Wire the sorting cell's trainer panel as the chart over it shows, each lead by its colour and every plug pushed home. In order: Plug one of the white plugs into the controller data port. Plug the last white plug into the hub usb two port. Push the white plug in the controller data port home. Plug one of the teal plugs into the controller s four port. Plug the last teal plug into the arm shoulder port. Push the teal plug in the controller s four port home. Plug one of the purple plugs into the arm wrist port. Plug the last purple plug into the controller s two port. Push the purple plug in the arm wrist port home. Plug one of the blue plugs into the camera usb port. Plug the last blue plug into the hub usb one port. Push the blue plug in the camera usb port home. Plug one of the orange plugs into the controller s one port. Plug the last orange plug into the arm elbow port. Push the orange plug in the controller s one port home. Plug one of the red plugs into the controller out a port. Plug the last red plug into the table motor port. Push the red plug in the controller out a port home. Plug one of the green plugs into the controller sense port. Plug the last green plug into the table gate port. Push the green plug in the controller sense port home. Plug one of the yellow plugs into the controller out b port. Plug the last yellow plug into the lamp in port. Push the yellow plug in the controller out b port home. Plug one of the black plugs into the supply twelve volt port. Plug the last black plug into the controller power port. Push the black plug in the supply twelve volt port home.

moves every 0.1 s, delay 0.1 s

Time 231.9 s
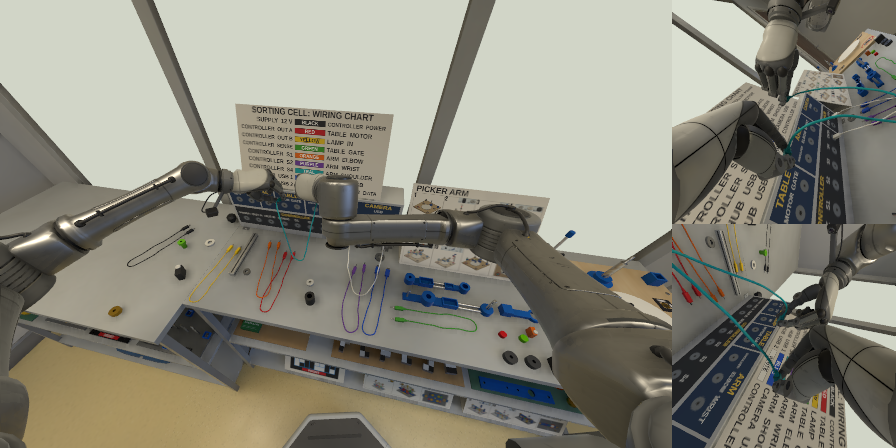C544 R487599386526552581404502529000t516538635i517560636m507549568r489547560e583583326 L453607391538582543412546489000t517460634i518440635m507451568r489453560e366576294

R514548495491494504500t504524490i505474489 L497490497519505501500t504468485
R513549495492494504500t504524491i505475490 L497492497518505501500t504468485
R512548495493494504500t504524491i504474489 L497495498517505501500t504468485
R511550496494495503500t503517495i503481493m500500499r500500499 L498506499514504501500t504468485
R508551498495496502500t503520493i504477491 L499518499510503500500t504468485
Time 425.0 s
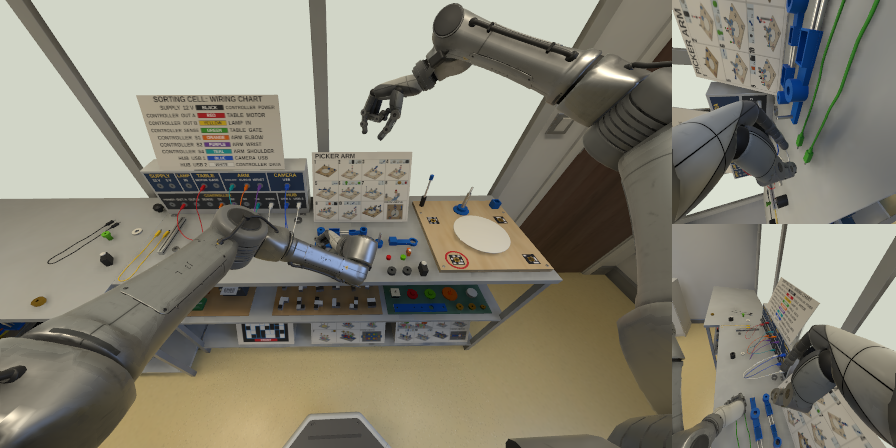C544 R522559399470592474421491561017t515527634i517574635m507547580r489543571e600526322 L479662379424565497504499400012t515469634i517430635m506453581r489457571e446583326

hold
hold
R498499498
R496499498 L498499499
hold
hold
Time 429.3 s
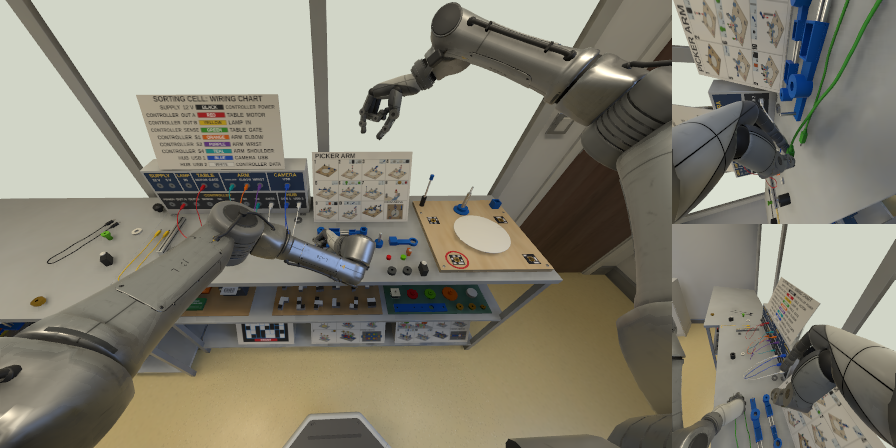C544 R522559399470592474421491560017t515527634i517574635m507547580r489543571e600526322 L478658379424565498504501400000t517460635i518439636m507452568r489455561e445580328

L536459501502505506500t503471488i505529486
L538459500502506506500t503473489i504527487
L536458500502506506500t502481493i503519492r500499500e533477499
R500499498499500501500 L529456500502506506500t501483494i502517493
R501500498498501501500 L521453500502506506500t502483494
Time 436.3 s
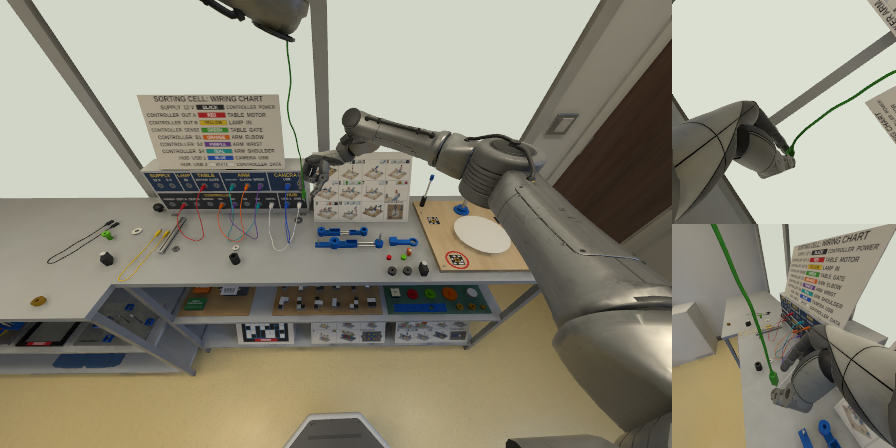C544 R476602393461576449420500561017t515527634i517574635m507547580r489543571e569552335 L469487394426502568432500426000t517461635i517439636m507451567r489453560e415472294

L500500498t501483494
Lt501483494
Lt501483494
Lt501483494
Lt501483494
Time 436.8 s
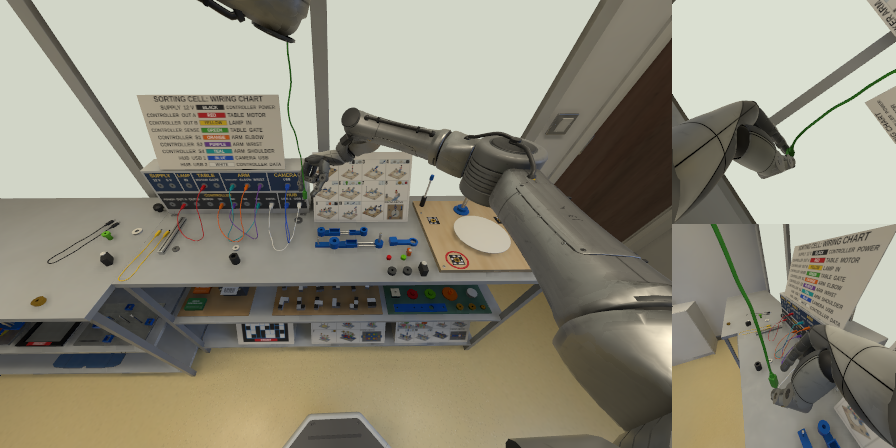C544 R476601393461577449420500561017t515527634i517574635m507547580r489543571e569551335 L469487394426502568432500426000t517461635i517439636m507451567r489453560e415472294

Lt501483494
Lt501483494
Lt501483494
Lt501483494
Lt501483494
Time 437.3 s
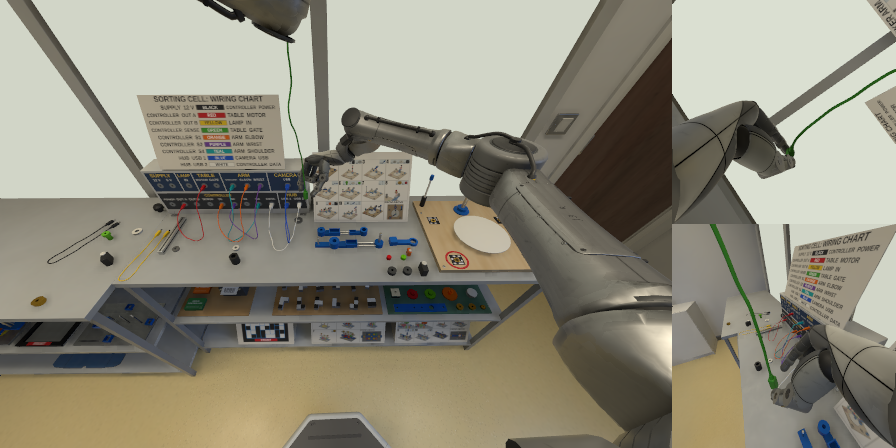C544 R476601393461577449420500561017t515527634i517574635m507547580r489543571e569551335 L469487394426502568432500426000t517461635i517439636m507451567r489453560e415472294

Rt500501500 Lt501483494
R501500495500498500500t501504500i500497500 Lt501483494
R502500491500496500500 Lt501483494
R502499489499495500500t501504500i500497500 Lt501483494
R503499490499495500500t501503500i500496500 Lt501483494
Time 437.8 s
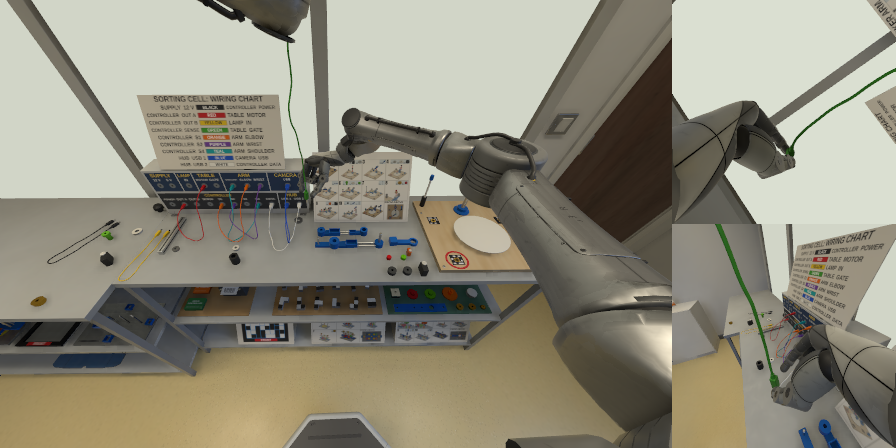C544 R476602392462577448419500558013t515530634i517572635m507547580r489543571e569552335 L469487394426502568432500426000t517461635i517439636m507451567r489453560e415472294

R502499493500497500500 Lt501483494
Rt501503500i500496500 Lt501483494
Ri500496500 Lt501483494
R500499498t500503500i500496500 Lt501483494
Rt500503500i500496500 Lt501483494
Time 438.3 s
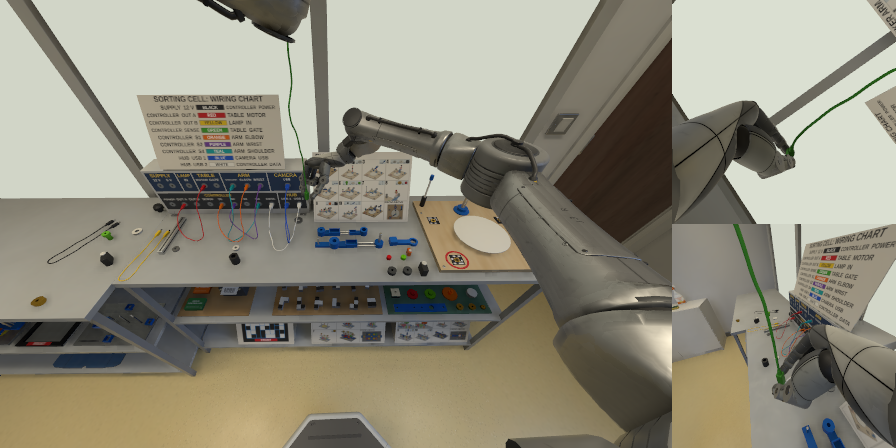C544 R477602389465576446416500555007t516534634i517567635m507547580r489543571e570552335 L469487394426502568432500426000t517461635i517439636m507451567r489453560e415472294

Ri500496500 Lt501483494
Rt500503500i500496500 Lt501483494
Rt500503500i500496500 Lt501483494
Rt500499500i500499500 Lt501483494
Rt501511496i502488495m500500498r500500499 Lt501483494
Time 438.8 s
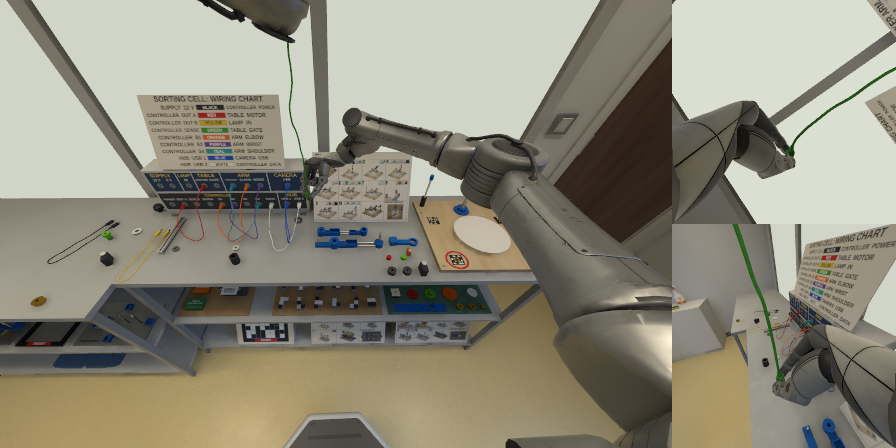C544 R477602389465576446416500555001t516537634i517562636m507547580r489543571e570552335 L469487394426502568432500426000t517461635i517439636m507451567r489453560e415472294

Rt502523491i504476489m500500496r500500497 Lt501483494
Rt504532485i506470484 Lt501483494
Rt503531486m500500497r500500497 Lt501483494
Rt503530486m500500497r500500497 Lt501483494
R500499500502499499500t504530486m500500497r500500497 L499503499499501500500t501483494
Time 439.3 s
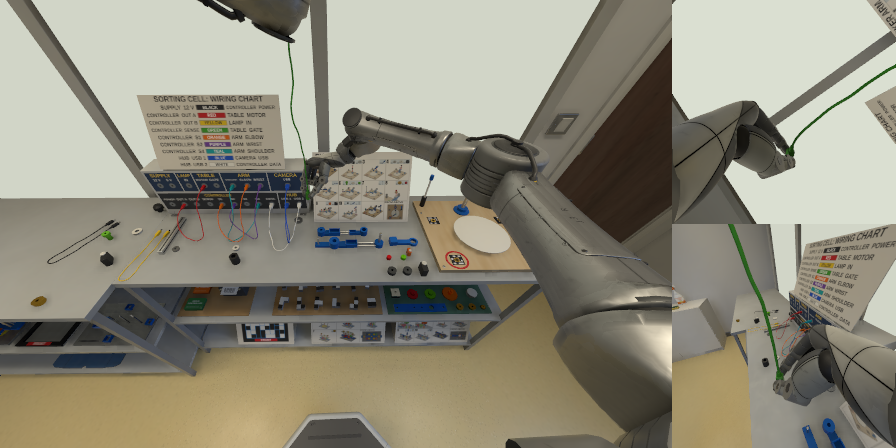C544 R477602389465576446416500555000t517539633i519560635m507547576r489543568e570552335 L469487394426502568432500426000t517461635i517439636m507451567r489453560e415472294

R501499502505498498500t503530486m500500497r500501497 L498509500497503501500t501483494
R501499504510497497500t504530486m500500497r500501497 L497518502494505501500t501483494
R502499506514496496500t504530486m500500497r500501497 L496526504492507501500t501483494e488509504
R503499508517496495500t504530486m500500497r500501497 L494531505491508501500t500483494e486511505
R503500508518496495500t504530486m500500497 L494532504490508501500t501481494i504520492e484512506
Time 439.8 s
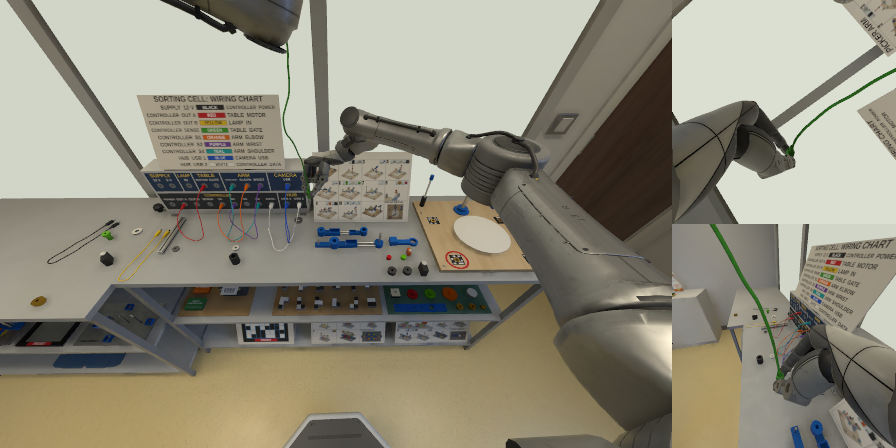C544 R478602392470584455414497551000t517539633i518560635m507548572r489545563e570550335 L468494395431506572428494431000t517461635i517439636m507451567r489453560e411474295

R503500508519495494500t504530486m500501497r500501498 L494533505490509501500t501478492i504523490e484513507
R503500509519495494500t504530486r500501499 L495534505490509501500t502475490i505526488
R503500509519495495500t504530486r500501499e500490500 L495534505490509501500t502472488i502529485
R504501508518495495500t504530486e502492499 L494533505489509501500t503468486i504532483
R504500508519495494500t504530486e502491499 L495533505489509501500t504465484i507534482
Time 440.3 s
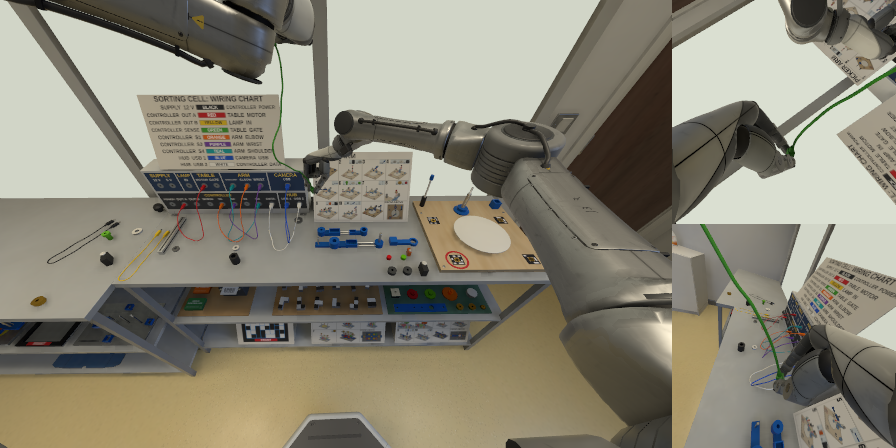C544 R480603399483597486409490540000t517539633i518560635m507549568r489546560e572543335 L466514399444519580418480447000t517460635i518440636m507451567r489453560e402481297

R504501507518496494500t504530486 L495533504490508501500t504465484
R504502502518496495500t504530486 L495534499490509501500t503467485i506532483
R505502497519495495500t504530486 L495533494490509501500t503471488i506529486
R505502488519495494500t504530486 L495533486489509501500t503470487i506530485
R505501482519495494500t504530486 L496533480489509501500t503471487i506529485e489505496
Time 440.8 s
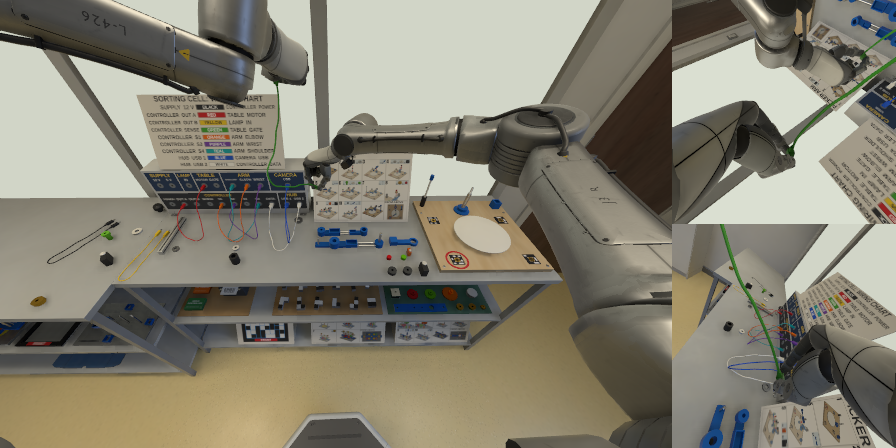C544 R482605403492599514405488530000t517539633i518560635m507549568r489546560e576538333 L464531400454531583412470463000t517460635i518440636m507451567r489453560e396486298

R505503478518495495500t504530486 L496532476490508501500t503470487i506530485e489503494
R505504477518494495500t504530486 L497533476490508501500t504467485i507533483
R506505478518495495500t504530486 L496534477489508502500t504465484i507534482
R506505479518495495500t504530486 L496534477489509502500t504465484
R506504480518495495500t504530486 L496534477489509501500t504466484
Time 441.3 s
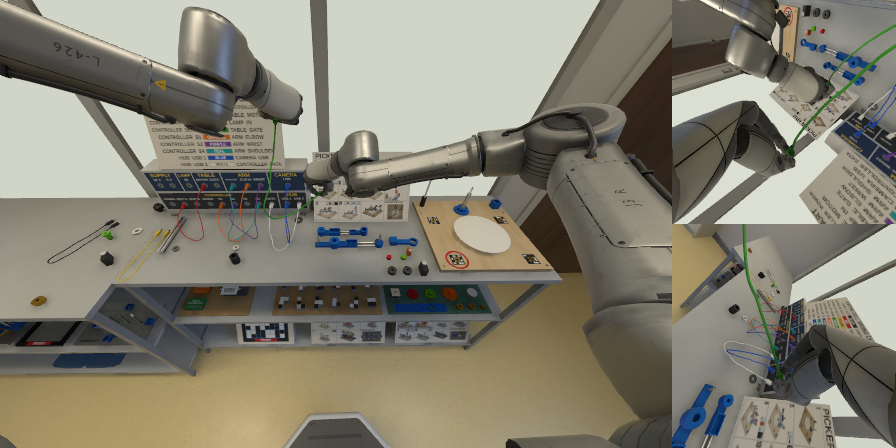C544 R485606394500589545402491518000t517539633i518560635m507549568r489546560e587540331 L462549390466546582409463483000t517460635i517440636m507451567r489453560e389488295

R506503480519495495500t504530486 L496533476489508501500t504466484
R506504480518495494500t504530486 L496532477490508501500t504465484
R506504482517496495500t504530486 L496530479491507501500t504466484
R505503487513497496500t504530486 L497523483492506501500t504466484e503498501
R503503491509498497500t504530486 L498516489494504501500t504465484e506495501
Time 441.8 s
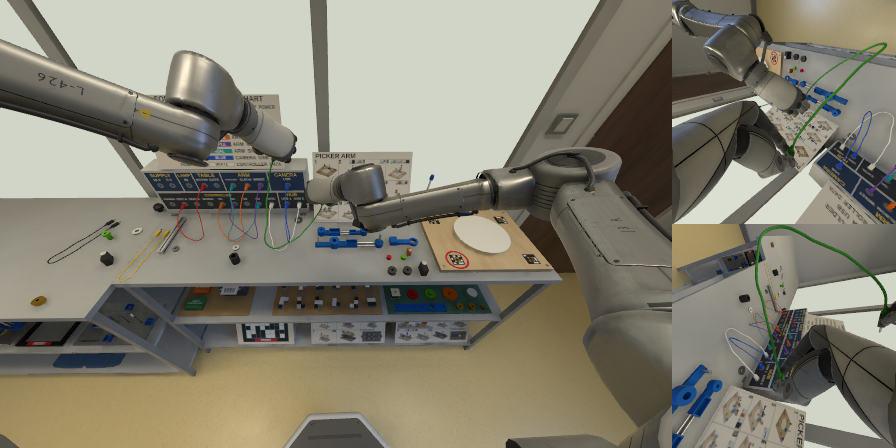C544 R488607385502571570400496507000t517539633i518560635m507549568r489546560e595555328 L460567378477559578409460504000t517460635i517440636m507451567r489453560e385491293

R502501496t504530486 L501507494t504466484
Rt504530486 Lt503472488i506529486
R501499499501500500500t504530486 L500500498t501480492i504521491
Rt504530486 Lt501483494i503518493
Rt504530486 L500499498t501483494
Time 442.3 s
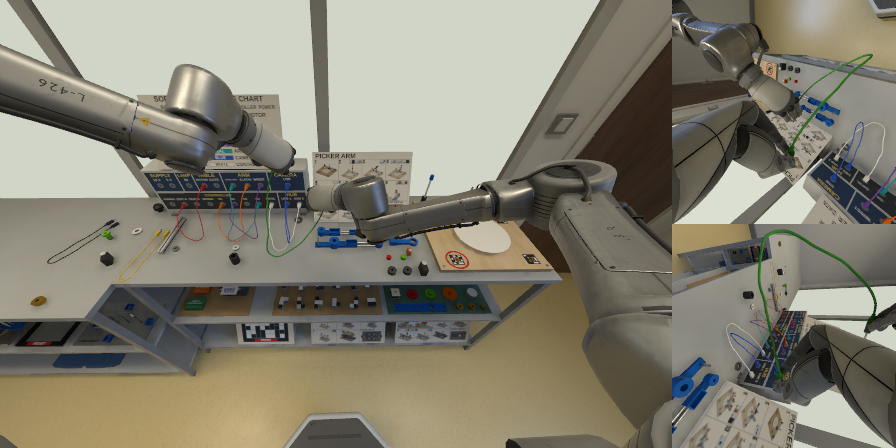C544 R488608383502565576400498505000t517539633i518560635m507549568r489546560e596558327 L460571375479563575409459509000t517461635i517440636m507451567r489453560e385490293

Rt504530486 Lt501482494
Rt505530486 Lt501482494i503518493
R501499500t505530486 L501499499t501482494
Rt505530486 L502499499t501482494
R501499499t505530486 Lt501482494
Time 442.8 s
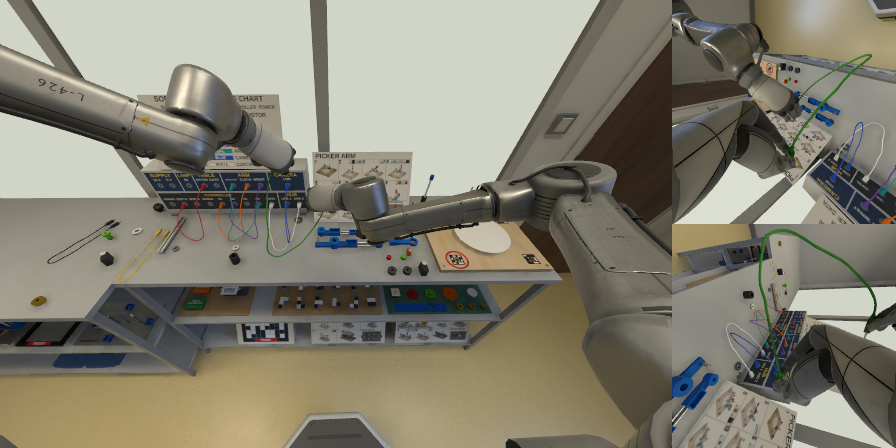C544 R488608383502565576400498505000t517539633i518560635m507549568r489546560e597558327 L460571375479563575409459509000t517461635i517440636m507451567r489453560e385490293

Rt505530486 Lt501482494
Rt505530486 Lt501482494
Rt505530486 Lt501482494
Rt505530486 Lt501482494
Rt505530486 Lt501482494 B501503500
Rt505530486 Lt501482494 B504509501
Rt505530486 Lt501482494 B508517502
Rt505530486 Lt501482494 B513526503
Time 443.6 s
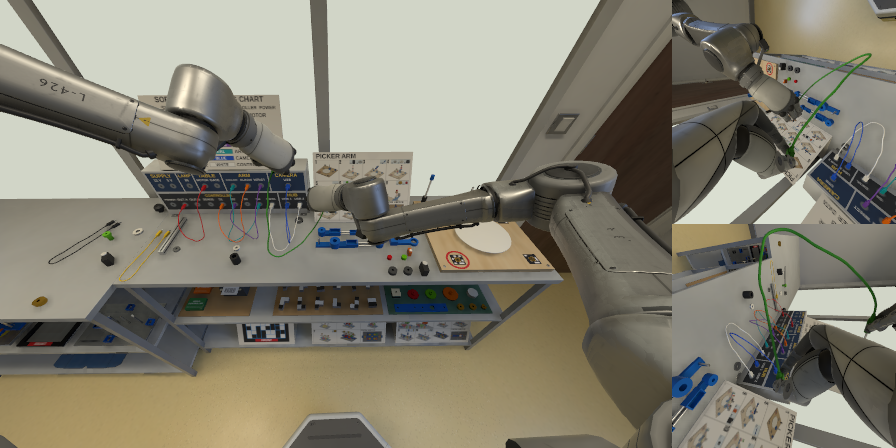C544 R488608384502564576400498505000t517539633i518560635m507549568r489546560e595559327 L460571375479563575409459509000t517461635i517440636m507451567r489453560e384490293

Rt505530486 Lt501482494 B516534504
Rt505530486 Lt501482494 B520542505
Lt501482494 B523548506
Lt501482494 B525553506
Lt501482494 B527558506
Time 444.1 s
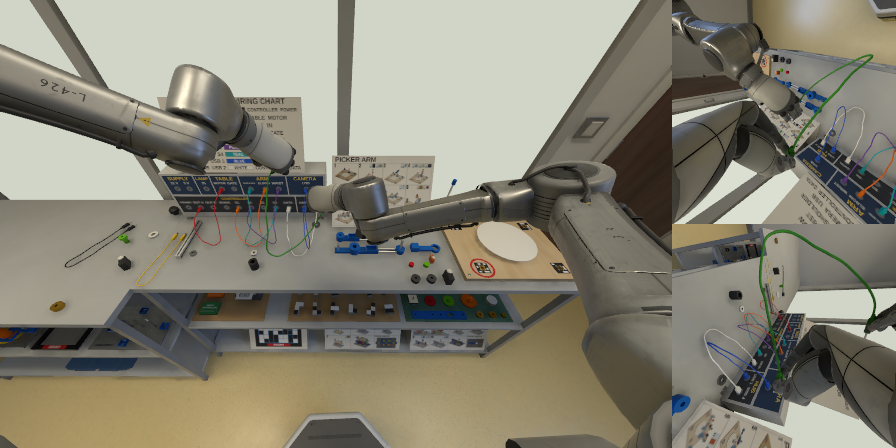C544 R488608384502565576400498504000t517539633i518560635m507549568r489546560e596559327 L460571375479563575409459509000t517461635i517440636m507451567r489453560e385490293

Lt501482494 B529562507
Lt501482494 B531565508
Lt501482494 B531567508
Lt501482494 B531567508
Lt501482494 B531565507
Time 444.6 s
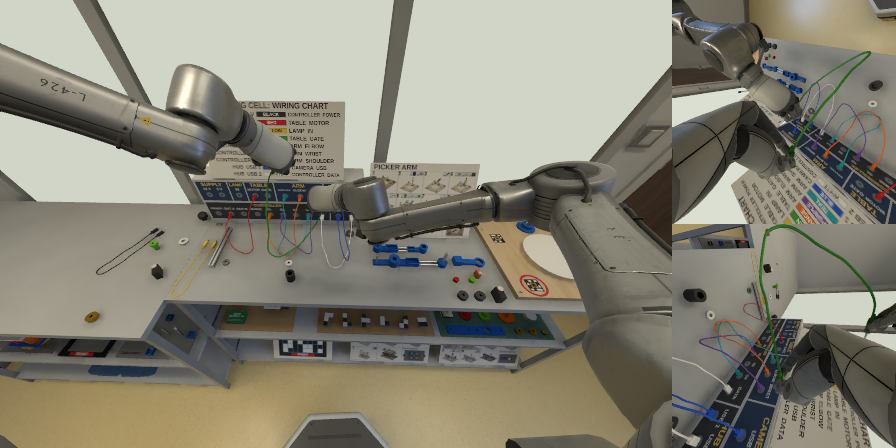C544 R489608384502565576400498505000t517539633i518560635m507549568r489546560e596558327 L460571375479563575409459509000t517461635i517440636m507451567r489453560e385490293

Lt501482494 B530563507
Lt501482494 B528559507
Lt501482494 B525554507
Lt501482494 B523549506
Lt501482494 B521544505
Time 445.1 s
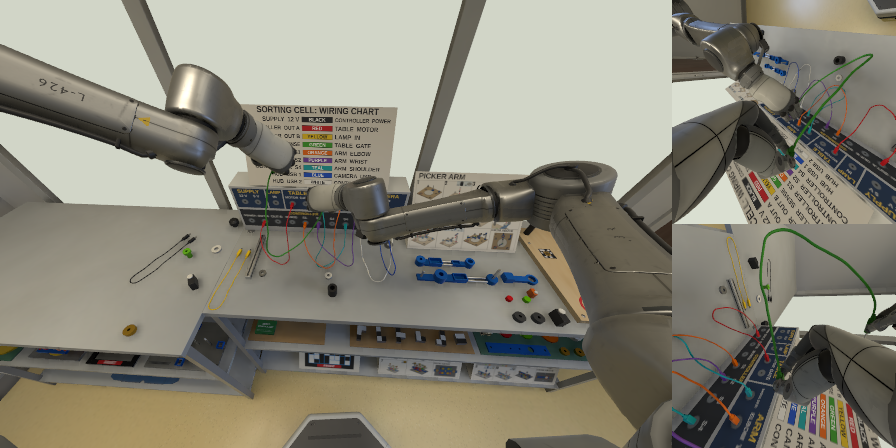C544 R489608383503565576400498505000t517539633i518560635m507549568r489546560e597558326 L460571375480563575409459509000t517461635i517440636m507451567r489453560e386490292

Lt501482494 B517536504
Lt501482494 B513528503
Lt501482494 B509520502
Lt501482494 B506511501
Lt501482494
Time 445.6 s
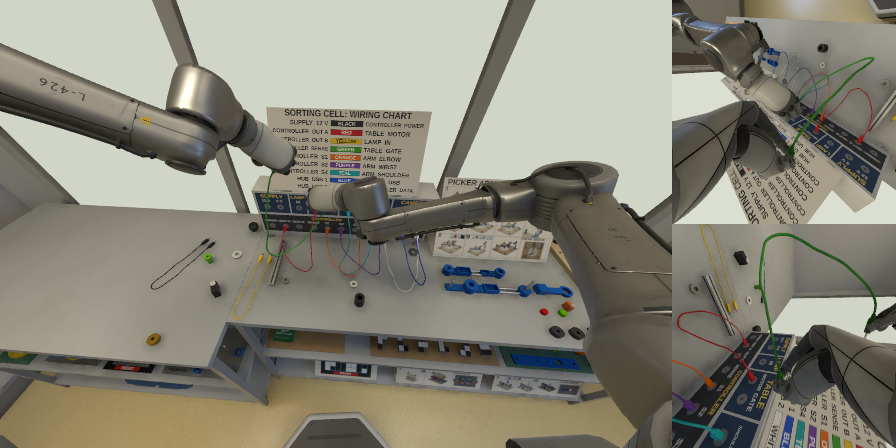C544 R489608383503565576400498505000t517539633i518560635m507549568r489546560e598558326 L461571375480563575409459509000t517461635i517440636m507451567r489453560e387489292

Lt501482494
Lt501482494
Lt500482494
Lt500482494
Lt500482494
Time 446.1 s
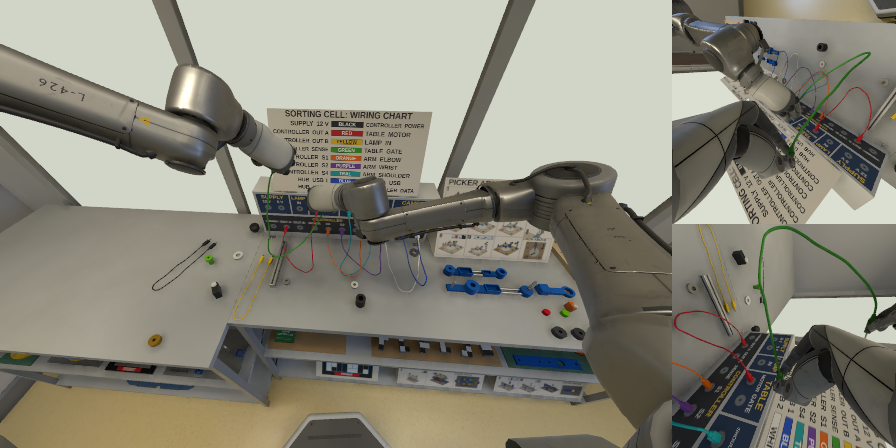C544 R488608383502564576400498505000t517539633i518560635m507549568r489546560e596558327 L460571375479563575409459509000t517461635i517440636m507451567r489453560e385490293

Lt500482494
Lt500482494
Lt500482494
R501499499 Lt500482494
R500499499 Lt500482494
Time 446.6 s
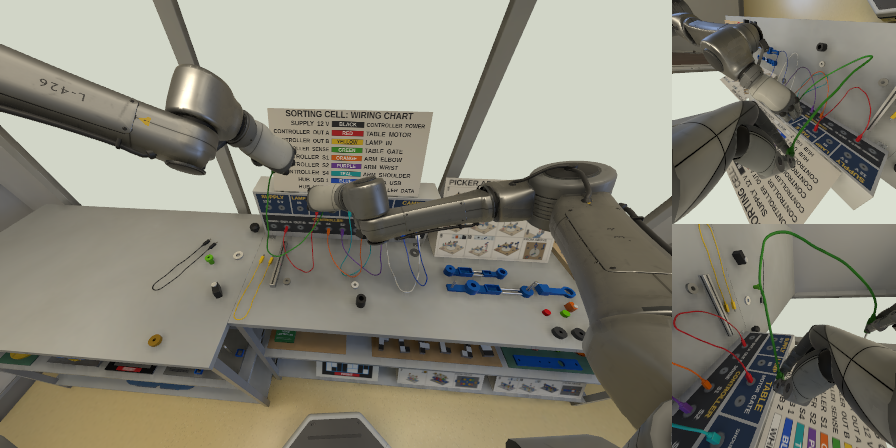C544 R489608383502564576400498505000t517539633i518560635m507549568r489546560e597558327 L460571375479563575409459509000t517461635i517440636m507451567r489453560e385490293

Lt500482494
Lt500482494
Lt500482494
Lt500482494
R501500499 L501500499t500482494
R501505500 L502504501t500482494
R502513501 L504510504t500482494
R503524503 L507519509500500501500t500482494
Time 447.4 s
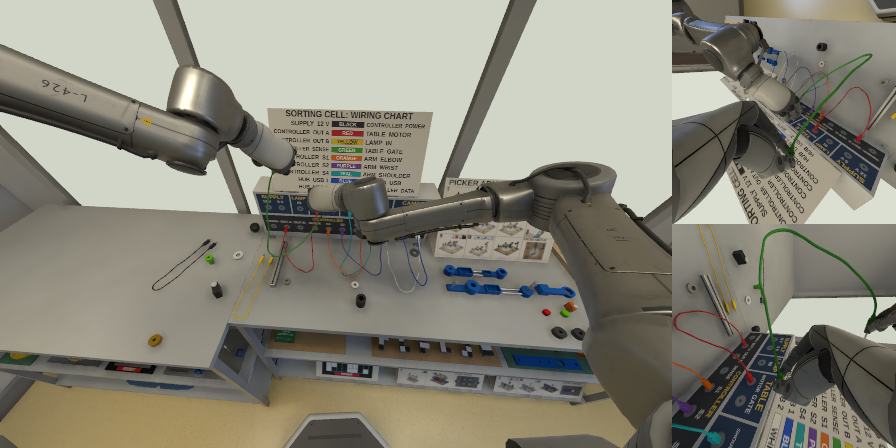C544 R489609384502565576400498505000t517539633i518560635m507549568r489546560e597561327 L460573376479563575409459509000t517461635i517440636m507451567r489453560e386491295

R504534505 L509527513t500482494
R504538508 L510529513500500501500t501480493i504519492
R504536511 L508524511501501501500t501477491i504523490
R503528514 L505516506501501501500t501474490i504526488
R502521516 L503508502t502475490i502525488
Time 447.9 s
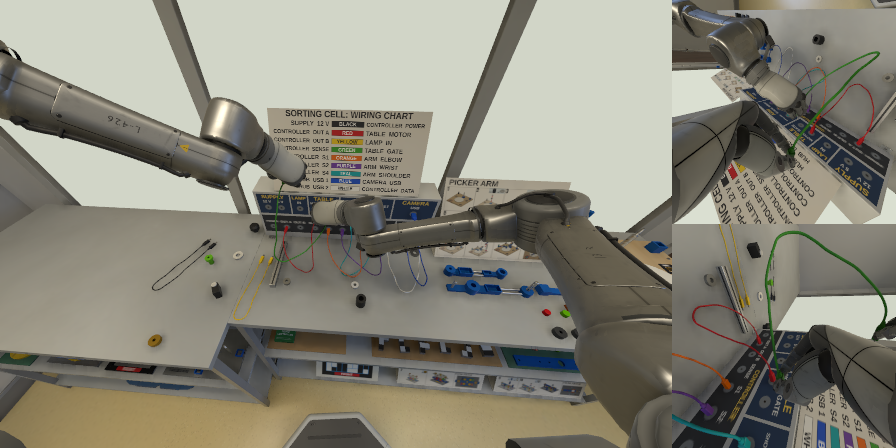C544 R490625387503565576400498505000t517539633i518560635m507549568r489546560e596573324 L464585381478563575410457509000t517461635i521440636m507451567r489453560e389500304

R502515517 Lt501483494i500517493
R501512516 Lt501483494
R501508512 Lt501482494
R501505508 Lt501482494
R501502503 Lt501482494
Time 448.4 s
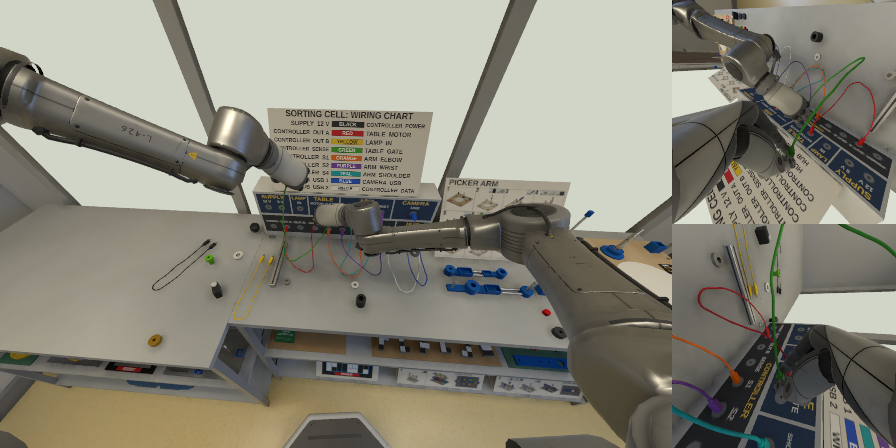C544 R491634396502565576400498505000t517539633i518560635m507549568r489546560e593579324 L465587383478562575410457510000t517461635i517440636m507451567r489453560e389502306

Lt501482494
Lt501482494
Lt501482494
Lt501482494
Lt501482494
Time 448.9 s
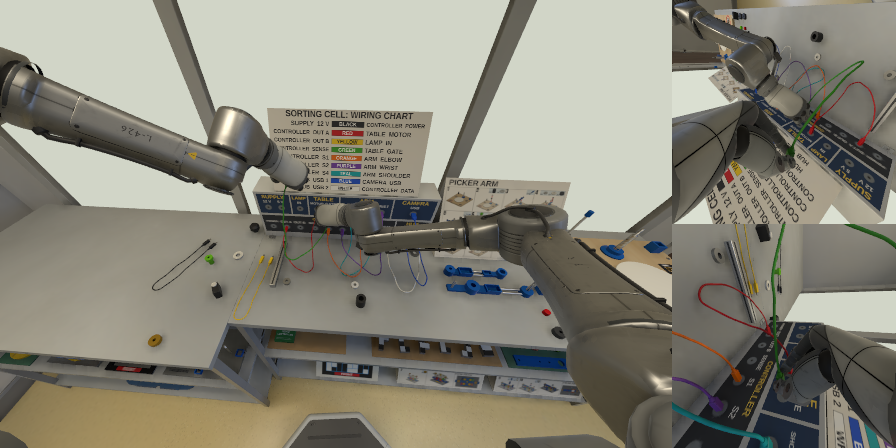C544 R491634397502565576400498505000t517539633i518560635m507549568r489546560e592579324 L465587383478562575410457510000t517461635i517440636m507451567r489453560e389502306

L500499499t501482494
R500499499 Lt501482494
L499499499t501482494
Lt501482494
Lt501482494
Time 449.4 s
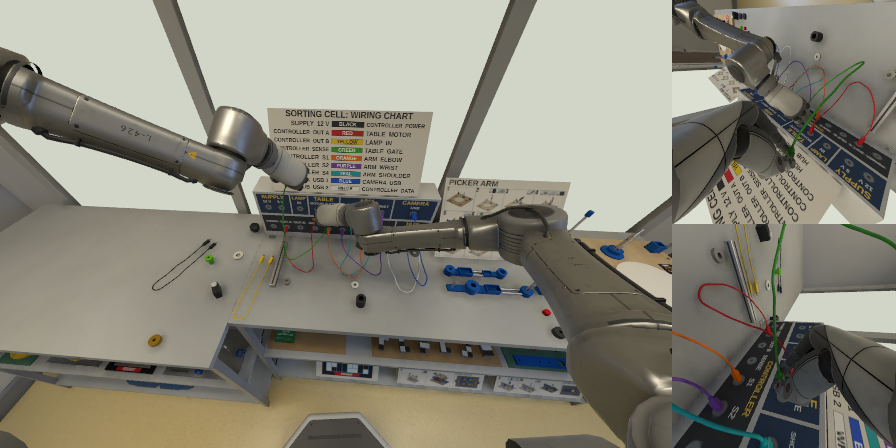C544 R491635397502565576400498505000t517539633i518560635m507549568r489546560e592579324 L465587383478562575410457510000t517461635i517440636m507451567r489453560e389502306

Lt501482494
Lt501482494
R501498501 Lt501482494
R503498505 Lt501482494
R504497507 Lt501482494
R503498507 Lt501482494
R501499506 Lt501482494
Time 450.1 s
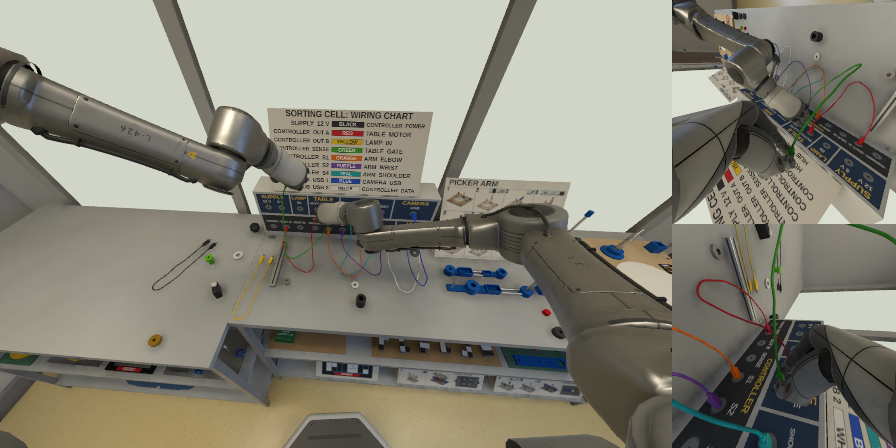C544 R492634399502565576400498505000t517539633i518560635m507549568r489546560e592579324 L465587383478562575410457510000t517461635i517440636m507451567r489453560e389502306

R501499505e495495504 Lt501482494
R501498505e495494504 Lt501482494
R502498506e497497502 Lt501482494
R501499506 Lt501482494
Lt501482494
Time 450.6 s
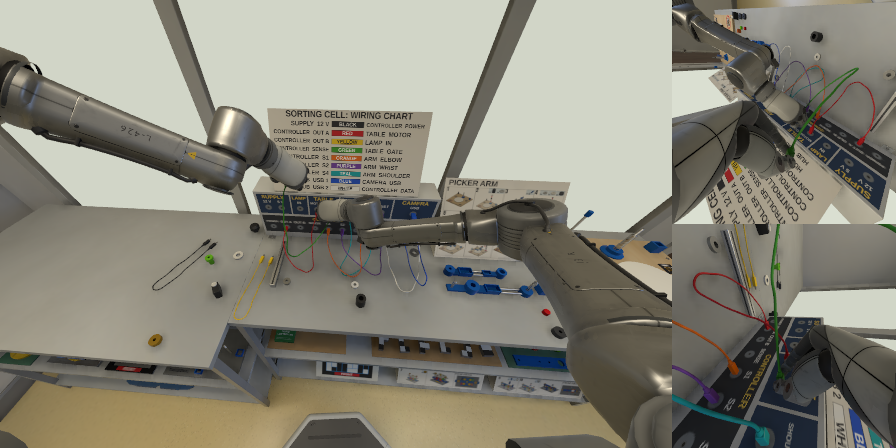C544 R493634402502565576400498504000t517540633i518560635m507549568r489546560e591577326 L465587383478562575410457510000t517461635i517440636m507451567r489453560e389502306

Lt501482494
Lt501482494
Lt501482494
Lt501482494
Lt501482494
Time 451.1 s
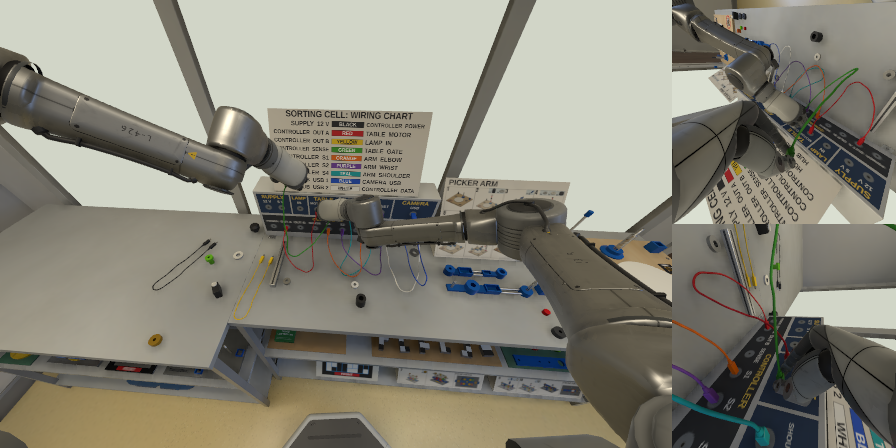C544 R493634403502565576400498504000t517540633i518560635m507549568r489546560e591577326 L465587383478562575410457510000t517461635i517440636m507451567r489453560e389502306

R502499504500498500500 Lt501482494
R503499507500494500500 Lt501482494
R504499509501491500500 Lt501482494
R504499509501493500500 Lt501482494
R503499509501495499500t503529487i506470484 Lt501482494
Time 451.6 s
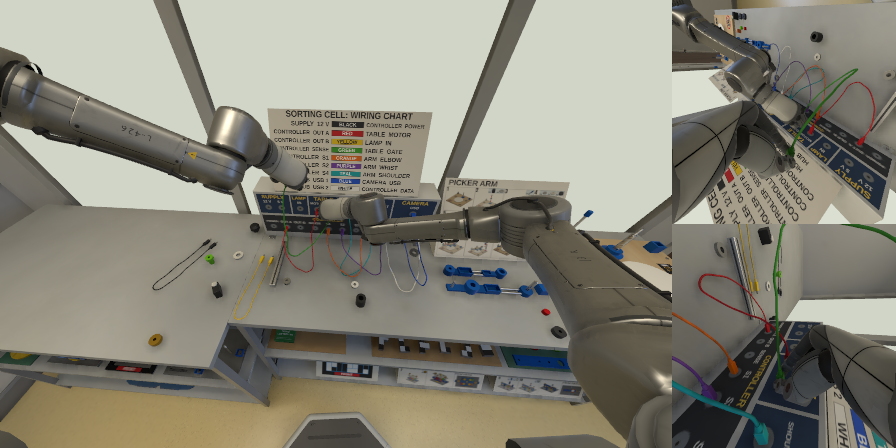C544 R493634404495565576400498495000t517540633i518561635m507549568r489546560e592575326 L465587383478562575410457510000t517461635i517440636m507451567r489453560e389502307

R502499507500496500500t503528487 Lt501482494
R502498506500497500500t503528487 Lt501482494
R502498507501497500500t503528487 Lt501482494
Rt503528487 Lt501482494
R501498508501501500500t503528487 Lt501482494
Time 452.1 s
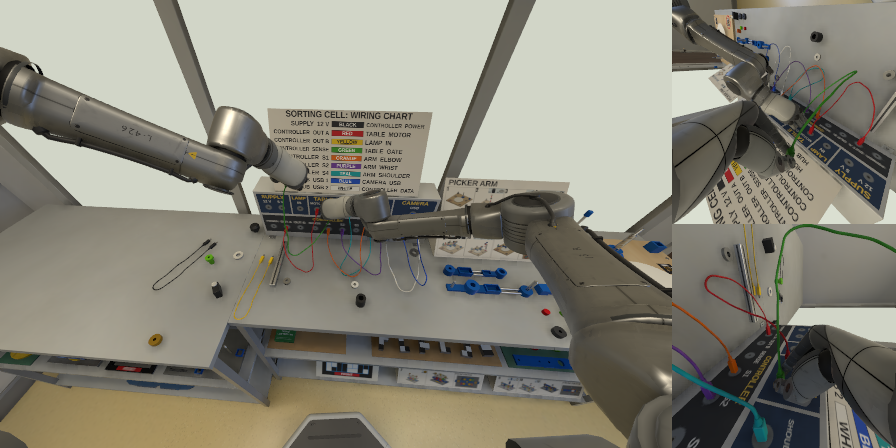C544 R493634405490565576401498489000t517541633i517561635m507549568r489546560e592573327 L465587383478562575410457510000t517461635i517440636m507451567r489453560e389502307

R500498508500503500500t503528487 L500500500t501482494
R500498505500505500500t503528487 Lt501482494
R500498504501504499500t502517494i504480492 Lt501482494
R500498504501503499500t500503499i500496499 Lt501482494
R500498504501501500500t500499500i499500500 Lt501482494
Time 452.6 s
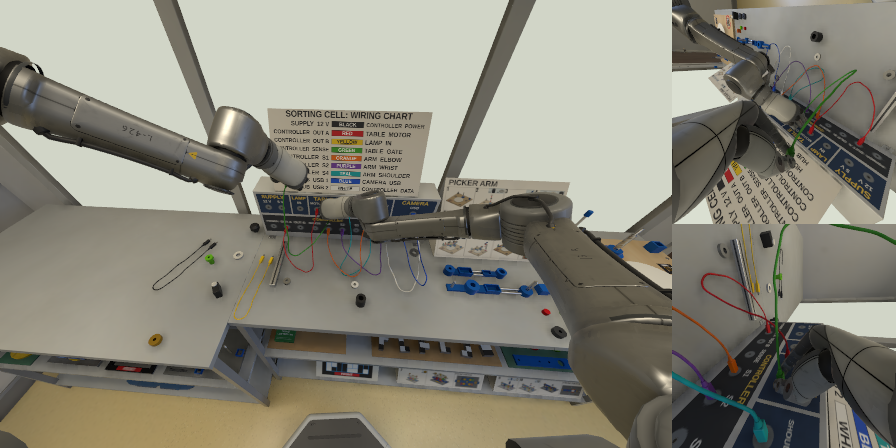C544 R493634404495565576400498495000t517541633i520562636m507549568r489546560e592574326 L465587383478562575410457510000t517461635i517440636m507451567r489453560e389502306

Ri498500500 Lt501482494
Ri499500500 Lt501482494
Rt500499500i500501500 Lt501482494
Rt499496500i499504499 Lt501482494
Rt498490501i499509499m500500502r500498504 Lt501482494
Rt498487501i499510499m500499508r500497507 Lt501482494
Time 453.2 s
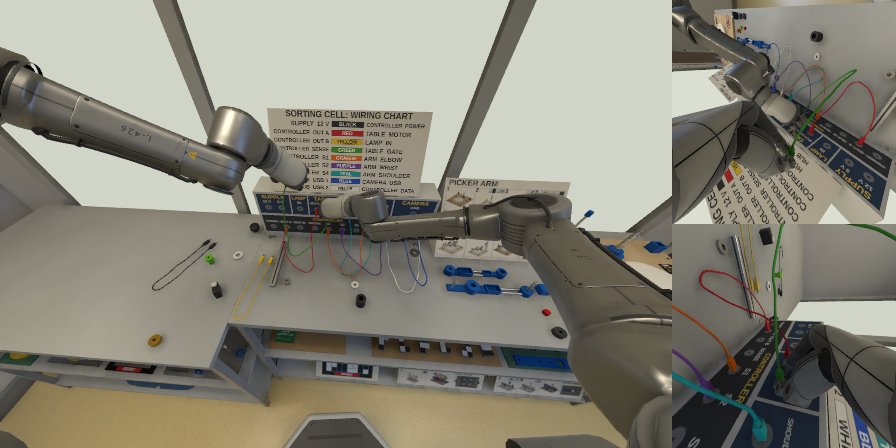C544 R493634405495565576400498495001t517539632i517564635m507549568r489546560e592574326 L465587383478562575410457510000t517461635i517440636m507451567r489453560e389502306

Rt497485502i499506500m500499505r500498508 Lt501482494
Rt498485502m499499508r500499506 Lt501482494
Rt497486503i500500501m499500506r500500504 Lt501482494
R502499501500502500500t497487502 Lt501482494
R501500499500507500500t498487502r500500502 Lt501482494
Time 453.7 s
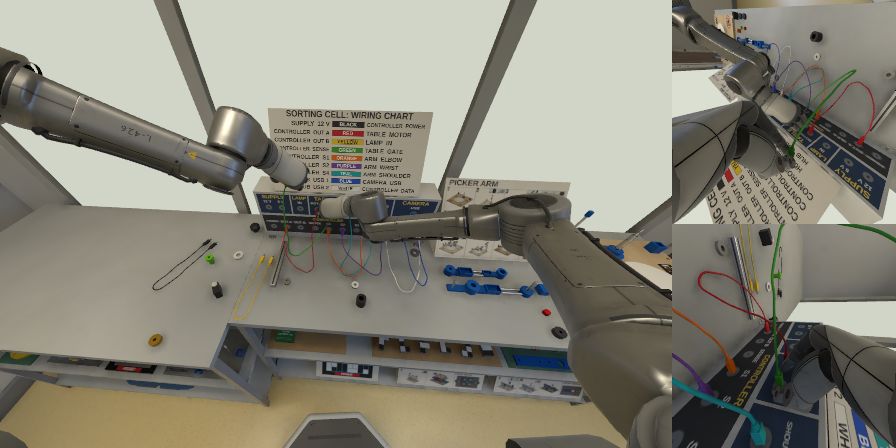C544 R493634405495565576400498495014t515530633i516574635m507547577r489543570e592574326 L465587383478562575410457510000t517461635i517440636m507451567r489453560e389502306

R500500498500510500500m500500501 Lt501482494
R500500498m500500501 Lt501482494
Rt500497501 Lt501482494
Rt501506500 Lt501482494
Rt501508500 Lt501482494
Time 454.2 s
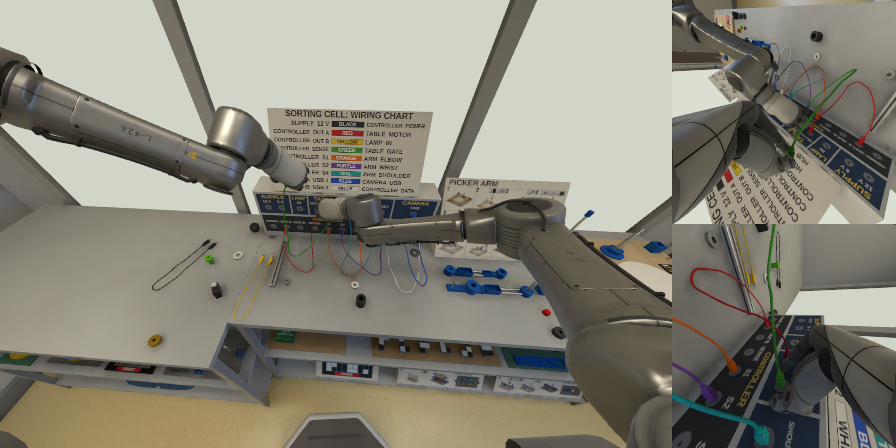C544 R493634404502565576400498504026t513518635i516574636m507547580r489543571e591577325 L465587383478562575410457510000t517461635i517440636m507451567r489453560e389502306

Rt502508499 Lt501481494
R500498498 Lt501481494
R499496494 Lt501481494
R499491490t500501500 L501500499t501481494
R501485485 L501503499t501482494
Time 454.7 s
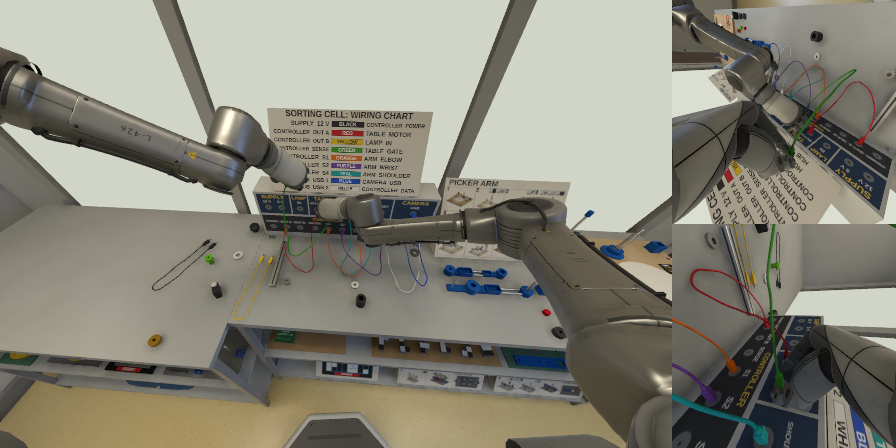C544 R492633403502565576400498504017t515528634i516574636m507547580r489543571e591576325 L465587383478562575410457510000t517461635i517440636m507451567r489453560e389502306

R507480482 L502509499t501481494
R518475482501501500500 L504520500t501481494
R529472484 L506531501t501481494
R539471486 L508541502t501481493
R545470488 L509547502t501479492i503519492
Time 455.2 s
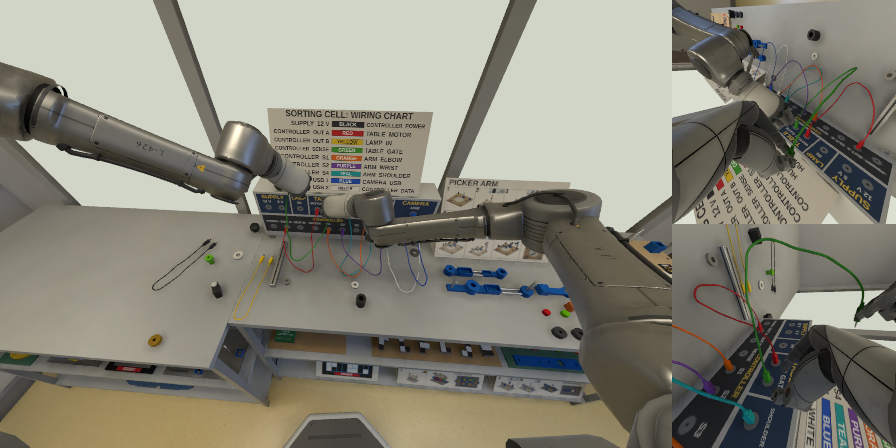C544 R499623395502564577400498505016t515528634i516574636m507547580r489543571e601569323 L466595384478562575410457509000t517461635i517440636m507451567r489453560e389509310

R545472489 L510549503t502476490i504523490e507545521
R540474490 L509550502t502473489i505526488
R533478492 L509551502t503470487i506529486
R527482493 L509553502t503467485i505532483
R522486494 L509555503t504465484i507534482
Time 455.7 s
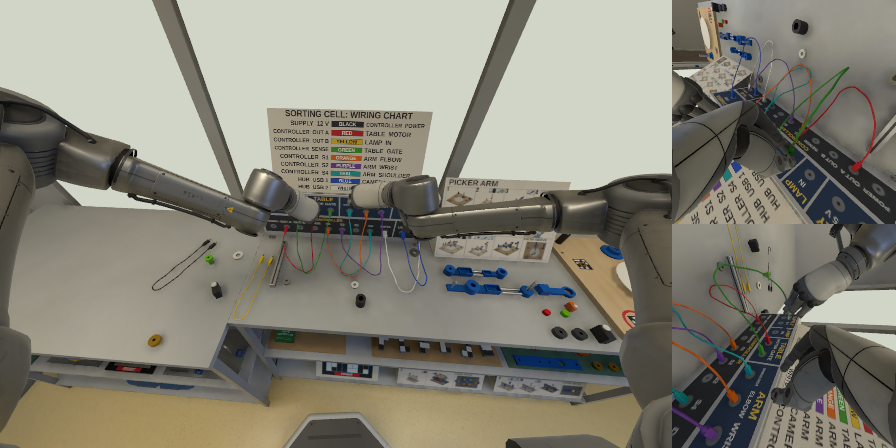C544 R519610390502564577400498505016t515528634i516574636m507547580r489543571e618555312 L471620385478562575410457509000t517460635i518440636m507451567r489453560e392532320

R519487495 L509554504t504465484i507534482
R516488496 L509551505t504465484
R514490496 L508545508t504465483
R509493496 L505535512t505465483
R505496497 L503526516t505465483
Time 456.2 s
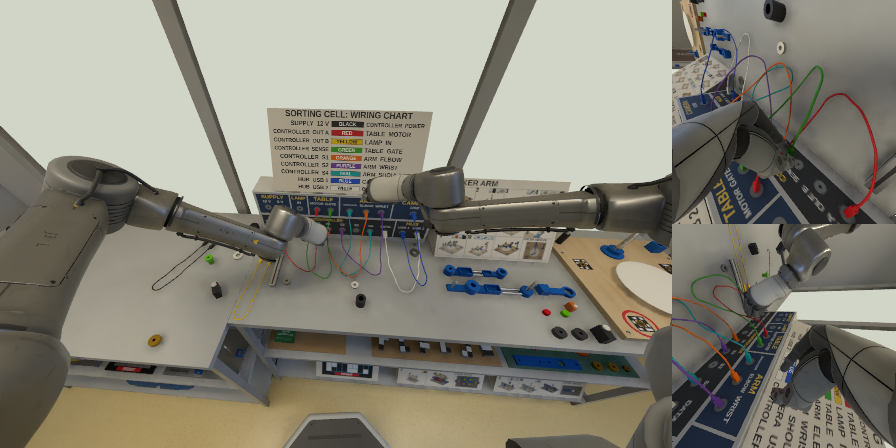C544 R530603387502564577400498505016t515528634i516574636m507547580r489543571e626548305 L476650389478562575410457509000t517460635i517440636m507451567r489453560e399560324

L502518519t504465483
L501514518t504465483
L500508514t504465483
R499499499 L500505508t504466484i507533483
Lt503473489i505526488
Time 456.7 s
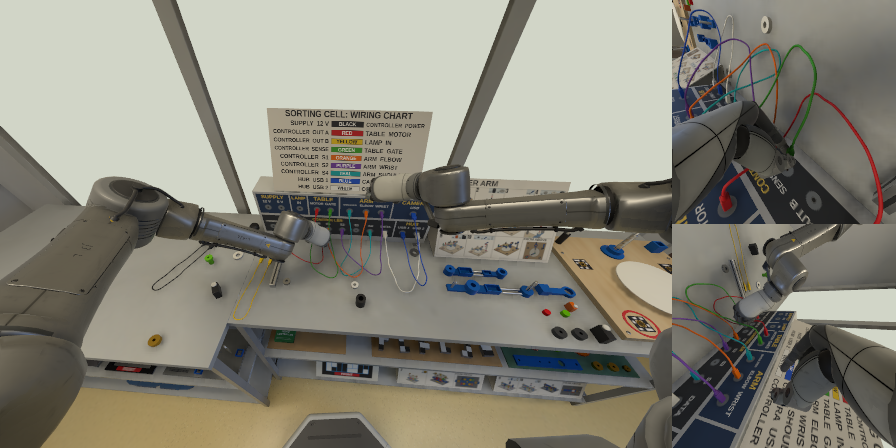C544 R531603387503564576400498505016t515528634i516574636m507547580r489543571e627547304 L477658397478562575410457510000t517460635i517440636m507451567r489453560e404566325

Lt502482494i503518493
L499499499t502482494i503517493
Lt502482494
Lt502481494
Lt502481494
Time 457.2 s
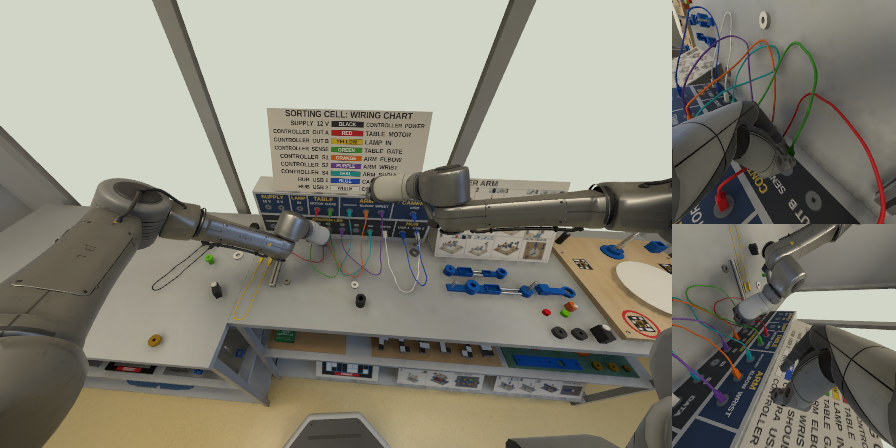C544 R531603387503564576400498505016t515528634i516574636m507547580r489543571e627547304 L477658399478562575410457510000t517461635i517439636m507451567r489453560e404567325

R498499499 Lt502481494
Lt502482493
Lt502482493
Lt502482493
Lt502482494
